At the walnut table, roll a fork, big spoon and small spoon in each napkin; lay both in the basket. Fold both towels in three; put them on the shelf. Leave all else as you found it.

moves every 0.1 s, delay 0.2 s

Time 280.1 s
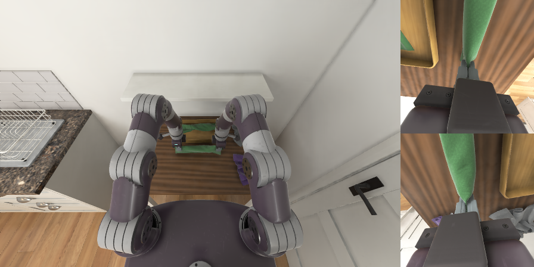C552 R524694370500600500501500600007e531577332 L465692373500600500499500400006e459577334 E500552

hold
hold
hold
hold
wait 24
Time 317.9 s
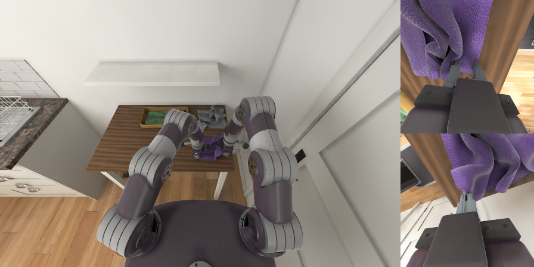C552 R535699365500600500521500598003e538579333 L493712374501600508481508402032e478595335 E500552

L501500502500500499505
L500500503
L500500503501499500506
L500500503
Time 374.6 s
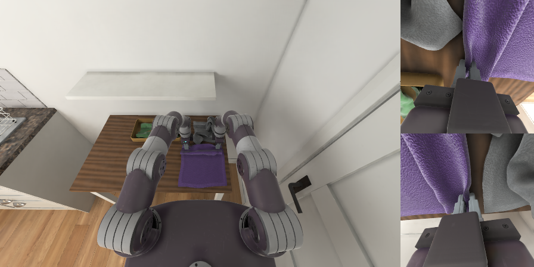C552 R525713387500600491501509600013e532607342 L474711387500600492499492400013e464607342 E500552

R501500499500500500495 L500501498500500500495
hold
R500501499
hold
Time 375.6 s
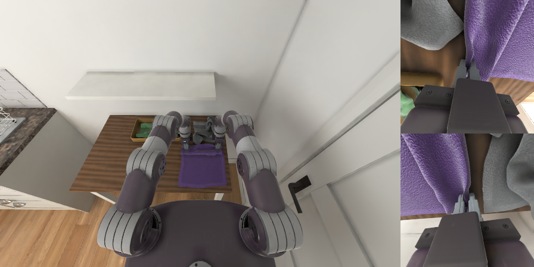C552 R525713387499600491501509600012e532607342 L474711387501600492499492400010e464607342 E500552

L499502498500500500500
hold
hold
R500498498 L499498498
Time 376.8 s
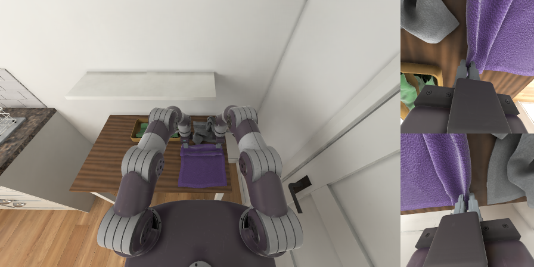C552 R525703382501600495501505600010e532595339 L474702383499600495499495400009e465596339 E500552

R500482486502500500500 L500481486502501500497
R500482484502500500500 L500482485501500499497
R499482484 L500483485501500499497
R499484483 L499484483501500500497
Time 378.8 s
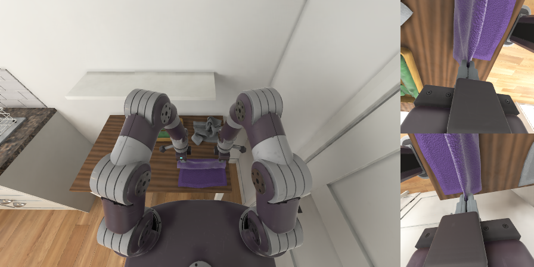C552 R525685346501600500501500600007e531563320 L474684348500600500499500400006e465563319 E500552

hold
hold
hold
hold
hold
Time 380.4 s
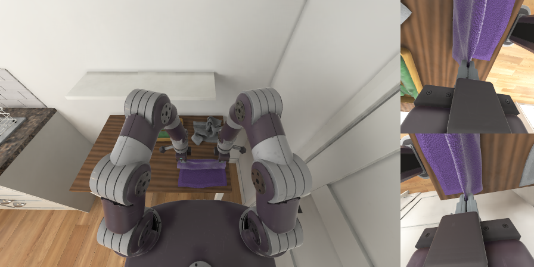C552 R525685346501600500501500600007e530563320 L474684347500600500499500400006e465563319 E500552

R500508487500500501500 L499508486
R500510486 L500509484
R500511487 L500510485
R500511487 L500511486
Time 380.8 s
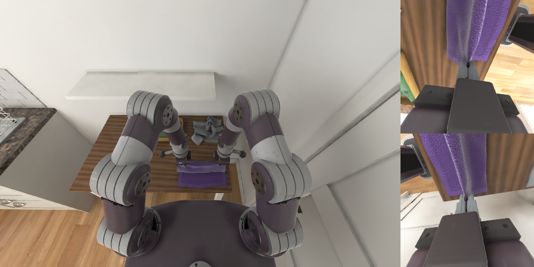C552 R525689341500600500500500600007e530564320 L473687343500600500499500400006e466565319 E500552

R500512487 L500512487500500499500
R500513487 L500513487
R500513489 L500513488
R500514489e496511510 L500513488e502506501
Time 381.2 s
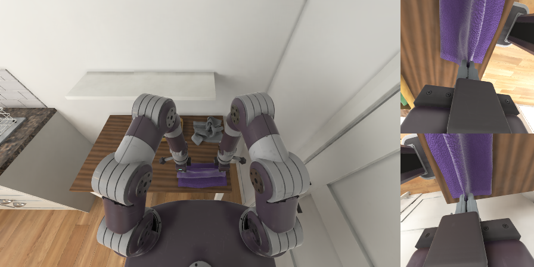C552 R525694336500600500501500600007e529568322 L473693337500600500499500400006e468568320 E500552

R499514490e496512510 L500514489e504512505
R499514490e496513509 L500514491e503513504
R500515492e496514509 L500515491e503515502
R500515492 L500515492
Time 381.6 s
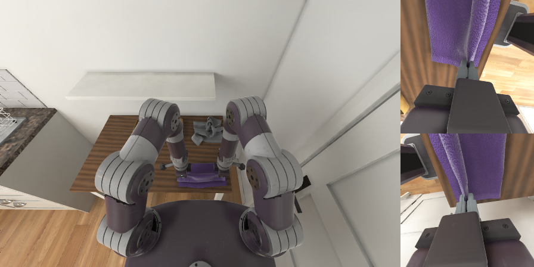C552 R525701332500600500500500600007e527573325 L473700333500600500499500400006e470573322 E500552

R500514493 L500514494
R500512494 L500512495
R500509496 L500508496
R500506498 L499505497
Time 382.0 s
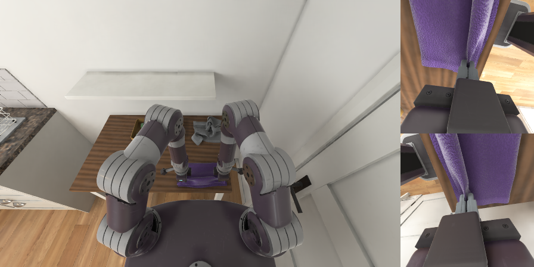C552 R525707329500600500500500600007e525579329 L473706330500600500499500400006e471579323 E500552

R500503498 L499503498
Le495504486
Le495503486
R500501499 L500500499e495503486
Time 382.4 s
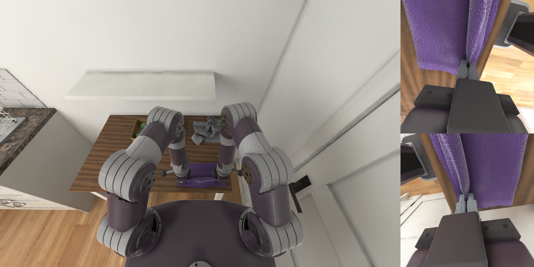C552 R525709328500600500500500600007e524582330 L473708329500600500499500400006e471581324 E500552

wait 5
Re500501508
Re499501511
hold
hold
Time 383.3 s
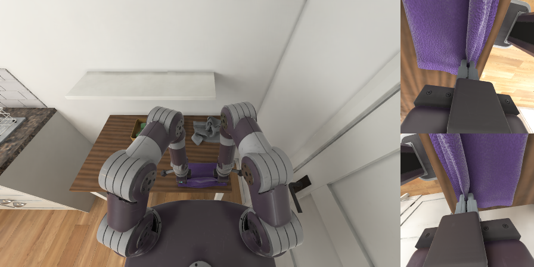C552 R525709328500600500500500600007e524582330 L473708329500600500499500400006e471581324 E500552

R500498500 L500498500
R500495502 L500495503
R500491505500501501500 L499490506
R500487507e505494499 L500486508e494489492
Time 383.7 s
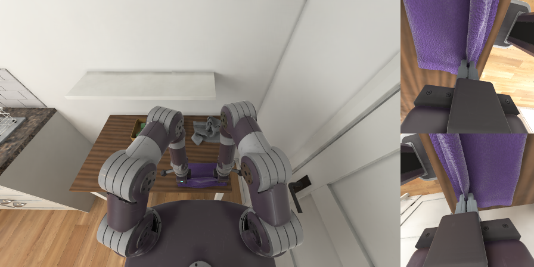C552 R525709329500600500500500600007e524582330 L473707329500600500499500400006e471581324 E500552

R500483509500500500500 L500483509e493488488
R500481509 L500482510499500500500
R500480510 L500481511
R501481512 L500481512
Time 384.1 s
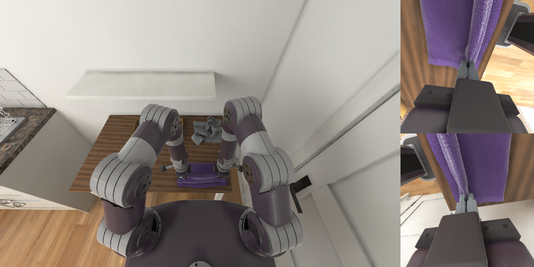C552 R525702332499600500501500600007e526576329 L473701333500600500499500400006e469576320 E500552

R501482512 L500482512
R500483513 L500483513
R500483513 L500484514
R500484514 L500484514
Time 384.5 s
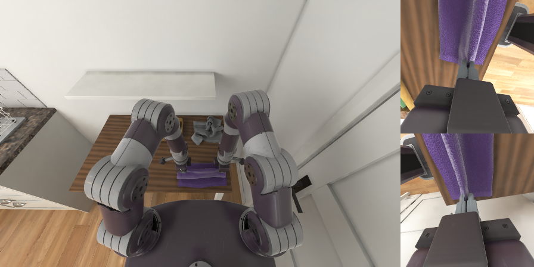C552 R525694338500600500501500600007e528569326 L473693339500600499499499400006e467570318 E500552

R500485515 L500485515
R500485516 L500486516
R500487517 L500488517
R500490518 L500490518
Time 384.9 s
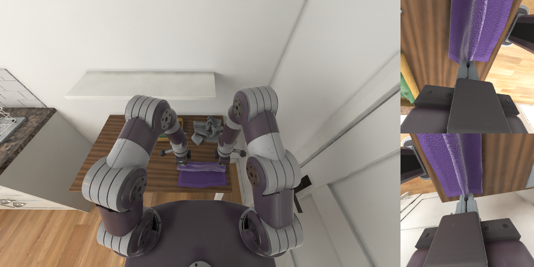C552 R525688344499600500501500600007e530564324 L473686346500600499499499400006e465567317 E500552

R500494517 L500493517
R501497515 L500497516
R501502512 L500503512
R500507507 L500507506
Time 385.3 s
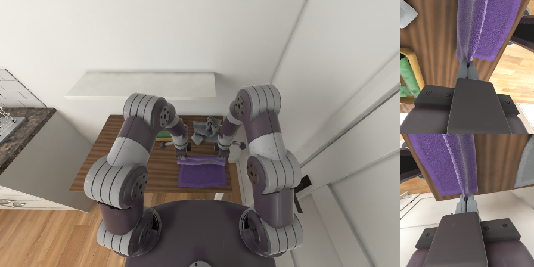C552 R525684352499600500501500600007e531563323 L474683354500600499499499400006e464566319 E500552

R500507503 L500507503
R500505501 L500505501
R500502500
hold
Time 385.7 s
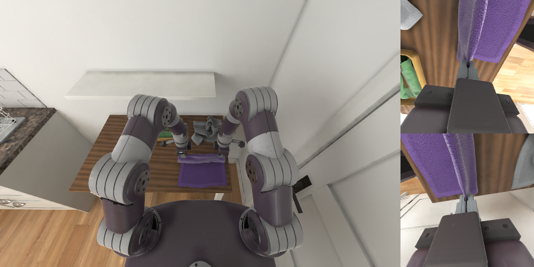C552 R525687355499600500501500600007e531566326 L474686357500600499499499400006e464569321 E500552

hold
L500500499
hold
R500500499
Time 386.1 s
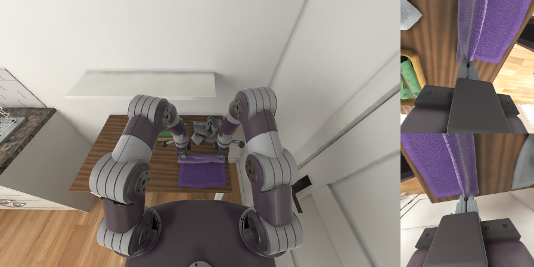C552 R525687355499600500501500600007e531567326 L474686357500600499499499400006e464570322 E500552

R500502498 L500501498
R500504497 L500503497
R499507496 L500507495501499501500
R499510494500501499500 L500511493
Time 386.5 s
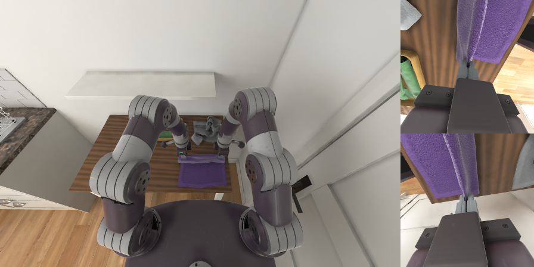C552 R525688355499600500501500600007e531567326 L474687356500600499499499400006e464570322 E500552

R500512491 L500512490
R500513488 L500512488
R500513486 L500513486
R500512485 L500512485
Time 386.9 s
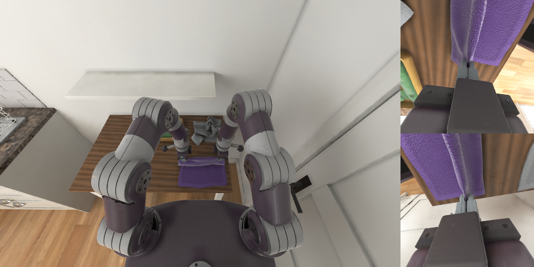C552 R525693352500600500502500600007e530570328 L474692353499600500500500400006e465572323 E500552

R500512485 L500512484
R499512484 L500511484
R499511483 L499511483
R500510484 L499511483
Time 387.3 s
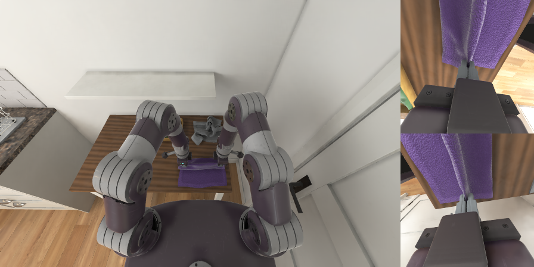C552 R525699346500600500502500600007e529573330 L474698347499600500500500400006e467575323 E500552

R500510483 L500510483
R500509482 L501508482
R500508481 L500508481
R500508481 L500508482
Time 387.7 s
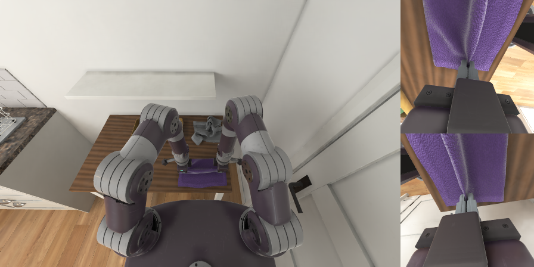C552 R525704339500600500502500600007e527577331 L474703340499600500500500400006e468578323 E500552

R500507483 L500507483
R500506485 L499506484
R500504488 L499504488
R500503491 L500503491
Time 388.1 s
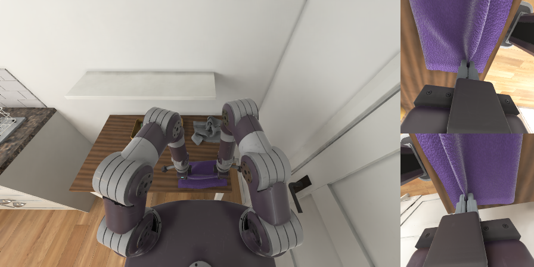C552 R525707332500600500502500600007e525580331 L474706333499600500500500400006e470580321 E500552

hold
R500500498 L500500498
hold
hold
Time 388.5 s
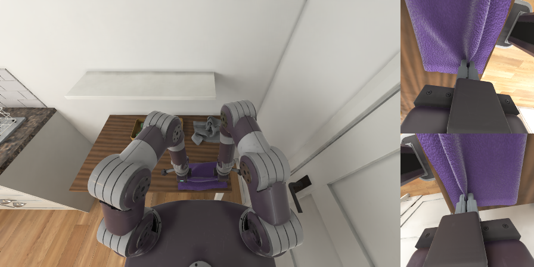C552 R525709329500600500502500600007e524581331 L473708330499600500500500400006e470582319 E500552

R500499497 L500499497500500500510
R500499496500499500514 L500499496500500500515
R499499495 L500499495
R499498494500500501513 L499498494500501499514
R500496495501500501500 L499496495
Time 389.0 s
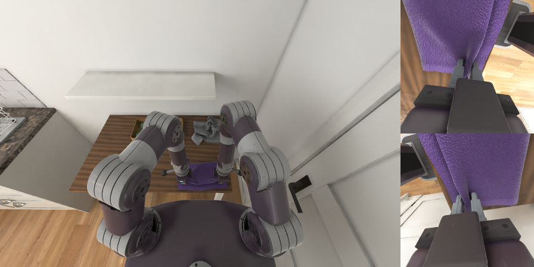C552 R525709328500600500501500600021e524581331 L473707329499600500500500400021e470581319 E500552

R500494497501499501510 L500494497501500499510
R500493498501499500500 L500493498
R500492499502500500514 L500492499502500499514
R500492501503500501500 L500492501502500499500
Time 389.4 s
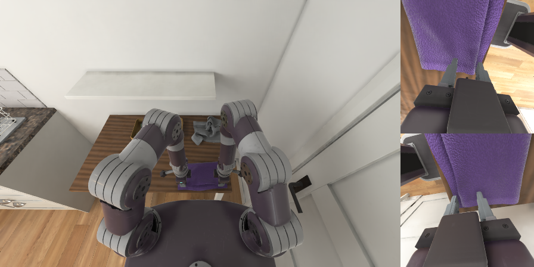C552 R525707327499600501500499600044e524580330 L473706328501600501499501400045e470580319 E500552

R500493503502500501516 L500493502502500499515
R500494504502500501500 L500495503502500500500
R500495505502500500506 L500496504502500500506
R500496503 L500496502
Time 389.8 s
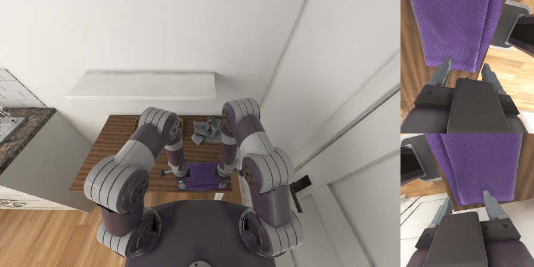C552 R525704328498600504500496600074e525577329 L473703329502600504499504400074e469577318 E500552

R500498502501500500500 L500497501501500500500
R500499501
hold
hold
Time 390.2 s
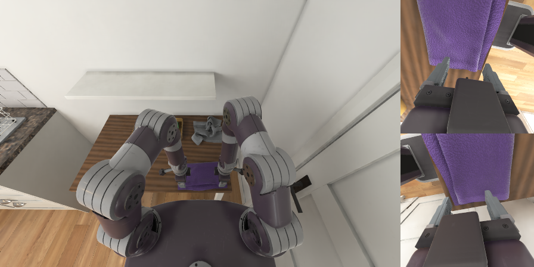C552 R525703330498600506500494600080e525576328 L473702330502600506499506400080e468576315 E500552

hold
R500501500500500500503 L500501499
R500503501500500500508 L500503499500500500503
R500505502 L500506500
R500507503500501500506 L500508500
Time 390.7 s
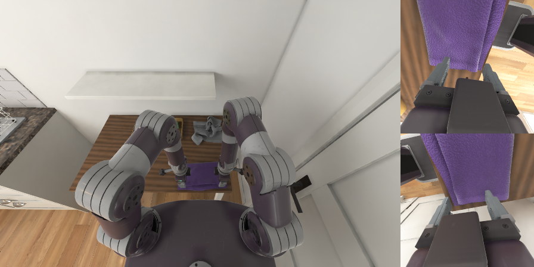C552 R525703330498600506500494600088e525576328 L473702330502600506499506400081e468576314 E500552

R500509503 L499510500
R501510502 L500511500
R501509501 L500510499
R500509501 L500508499
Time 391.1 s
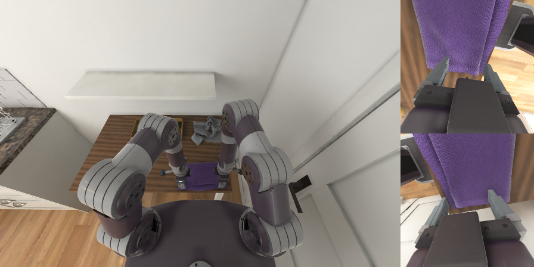C552 R525707331498600506501494600094e525579330 L473706331502600505499505400083e468580315 E500552

R500506500 L500506499
R500504499 L500504499
hold
hold
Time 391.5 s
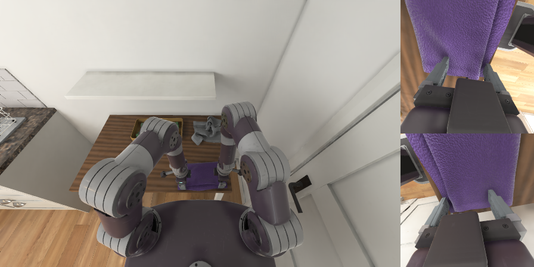C552 R525711332498600506501494600094e525583332 L473710331502600505499505400083e468584315 E500552

L500500499
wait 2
R500500499 L500500499
R500501499 L500501499
hold
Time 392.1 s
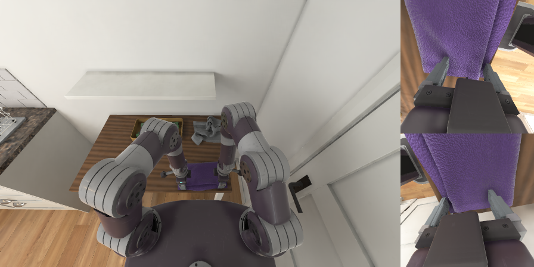C552 R525711332498600506501494600094e525584332 L473710331502600506499506400083e468585315 E500552

hold
L500501499
R500501499
hold
R500501499500500500495 L500501499500500500497
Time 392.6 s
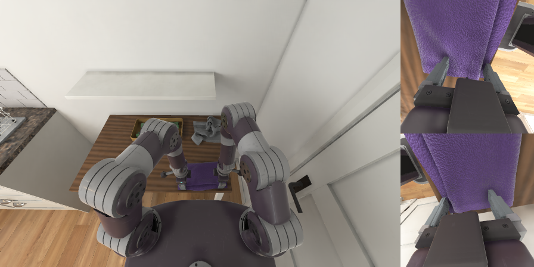C552 R525711332498600506501494600094e525584332 L473711331502600506499506400082e468585315 E500552

R500501498 L500501498
R500501497500500500495 L500501496500500500497
R500500496 L500501496
R500501495500500501495 L500501496500500500496
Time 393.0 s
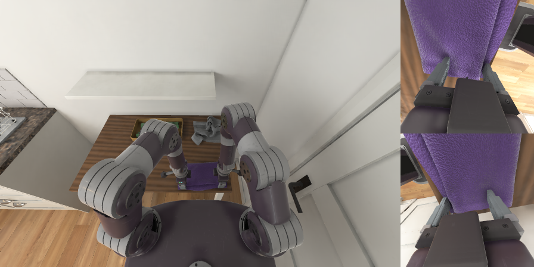C552 R525712332498600506501494600089e525585332 L473711331502600506499506400080e467585315 E500552

R500501495 L499501495
R500501495501500500495 L500501495500500500496
R500501495 L500501495
R500501496500500500495 L500502495500501500496
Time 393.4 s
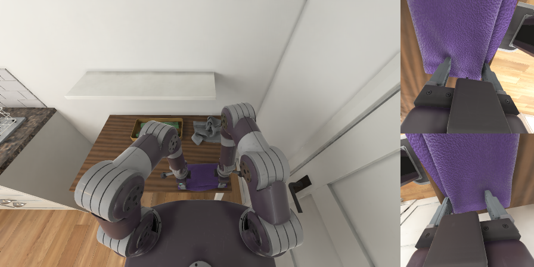C552 R525712331498600507501493600079e525585332 L473711330503600507499507400073e467585313 E500552

R500501496 L500502495501501500500
R500501495500500500496 L500501495501500500496
R500501495 L500501494
R500501495501500501495 L500502495500500500496
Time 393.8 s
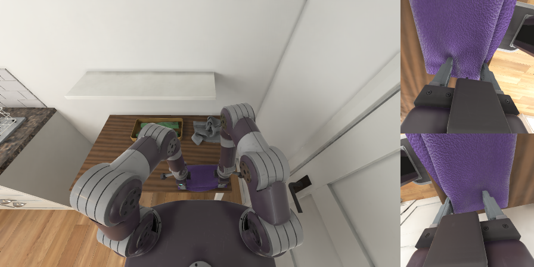C552 R525712330498600508501492600069e524585332 L473711329503600508499508400066e466586310 E500552

R500502495 L500502495
R500502495500499500495 L500501495500500500496
R500501495500499500500 L500502495
R500501496500500500495 L500502495500500500497
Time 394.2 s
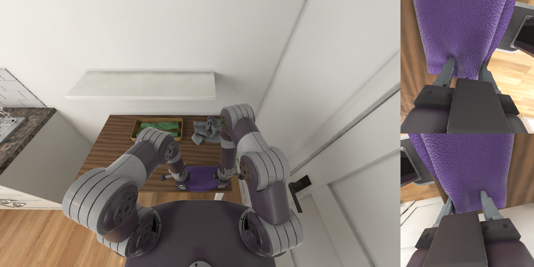C552 R525712329497600509502491600060e524585332 L473711329504599510499510400058e466586308 E500552

R500502495500500500500 L500502494
L500502495500500500497
R501501496500500500500
hold
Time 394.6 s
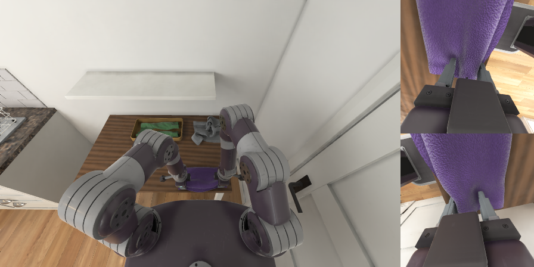C552 R525712328497599510501490599051e524586332 L473711328504599510499510401052e465587306 E500552

hold
hold
R500498496500500500492 L500498495499501500492
R500495494 L500495493
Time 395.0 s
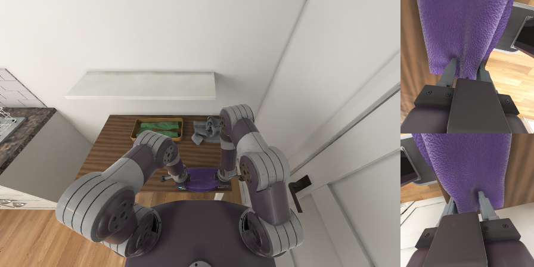C552 R525712327497599511501490599051e524586332 L474711327504599511499511401049e465587305 E500552

R500495493 L500495492500500500492
R500496494499500500492 L500496493
R500497495 L500498494500500500492
R500499495500500500492 L500500495
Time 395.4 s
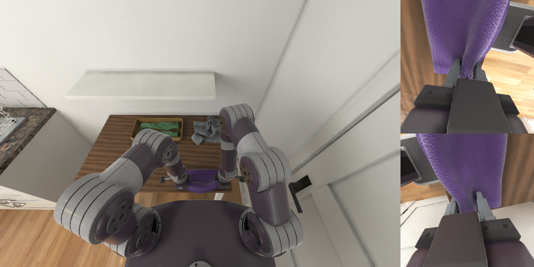C552 R525710325497599510501490599035e523584331 L473709325505599510499511401033e465585305 E500552

R500500495e499501499 L500500495499500500492e503499505
R500500495500500500492e500502499 L500500494e504498504
R500500495e499502501 L500500494500500500492e503499503
R500500494500500500492e499501500 L500500494e503499503
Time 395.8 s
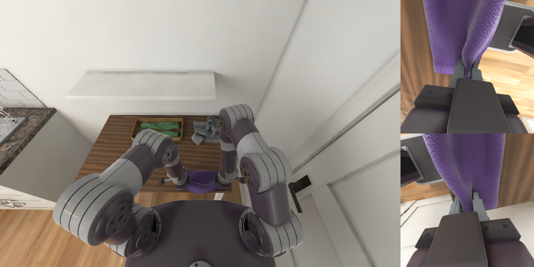C552 R525710323497599510501490599022e523584330 L473710323504599510499510400019e465584305 E500552

Re499501498 L500500496500500500495e502499503
Le500500500
L500499500500500500496
R500500499500500500492 L500499499500500500492
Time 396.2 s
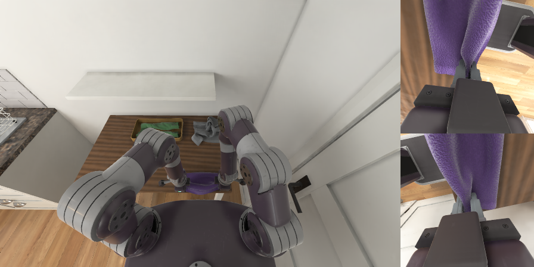C552 R525710322497599510501490599019e523585330 L473710322505599510499510401014e466585306 E500552

Re500501499 Le502499503
L500500499500500500495
L500500499
R500500499500500500492
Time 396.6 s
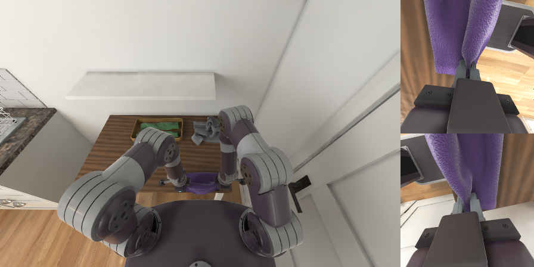C552 R525710322497599510501490599017e523585329 L473710322505599510499510401012e466584306 E500552

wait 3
R501498499 L500497500
R501495501 L500494501
R500491502499500500500 L500490503499500501500
R500488503 L500486505
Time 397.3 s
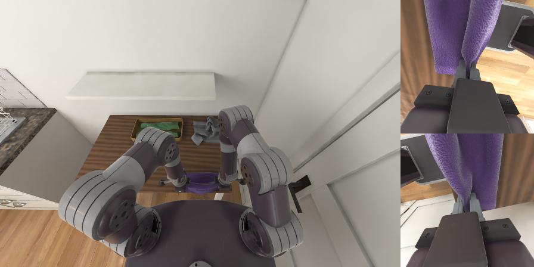C552 R525710322497599510501490599017e523584329 L473710322505599510499510401012e466584306 E500552

R500486505499501499500 L500484506498500501500
R500484507498501499500 L500483507498500501500
R500483507498500499500 L500483508498500501500
R500483508498500499500 L500483509498500501500
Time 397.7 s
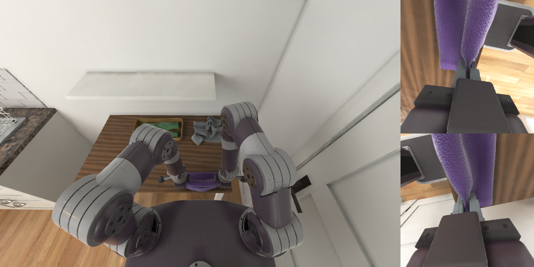C552 R525705324497600509501491600015e524579327 L473704324504600509499509400012e465579305 E500552

R501484509 L500484510498500501500
R501485510498500499500 L500484511498500501500
R500485512498500499500 L501485512498500501500
R500486511498500499500 L501485512498500501500
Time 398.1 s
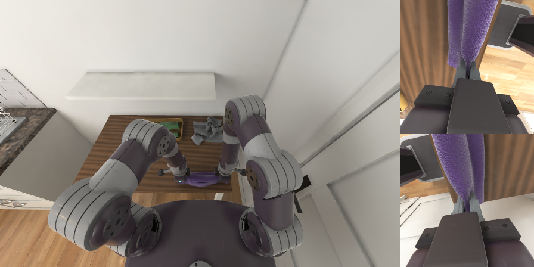C552 R525698328498600506501494600015e526571324 L473697329502600506499506400012e464574304 E500552

R500488509499500500492 L500487511498500501500
R500491507499501500500 L500491506
R500492506 L501494504499500500500
R500492506499500500500 L500493505499500501500
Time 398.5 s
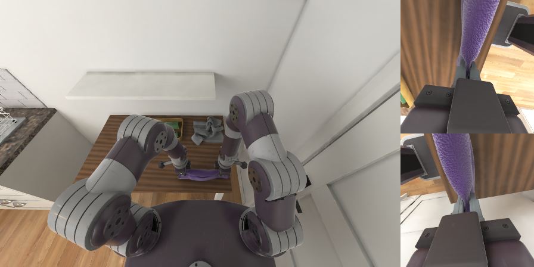C552 R525692333499600503501497600014e528566322 L474691334501600503499503400012e463570305 E500552

R500490507498500499500 L499490507498500501500
R500489508 L499489508498500501500
R501491507499500500500 L500492507
R501494504499500500500 L500495504
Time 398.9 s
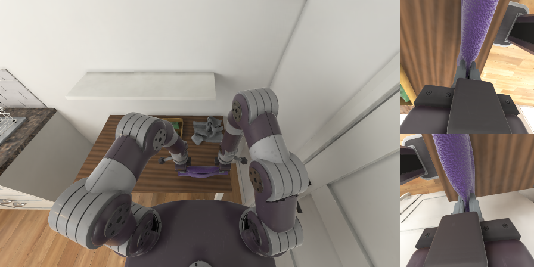C552 R525689336500600501501499600014e529563321 L474687337500600501499501400012e463569305 E500552

R500497501 L500497501
hold
hold
hold
